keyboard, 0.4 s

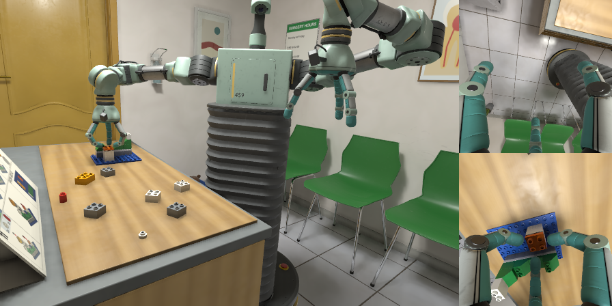R -429 231 958, 3 100 -2, -98 3 19, 42, tips 0 -29 132, 25 14 133, -25 14 132. L 219 49 609, 0 100 0, -97 0 22, 142, tips 0 82 147, 71 -41 147, -71 -41 147. Base. Camera 298, 1 23 97, 100 -6 0

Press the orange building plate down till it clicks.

R> r3 x10 thumb 0 9 0 index -9 -4 0 middle 7 -4 0
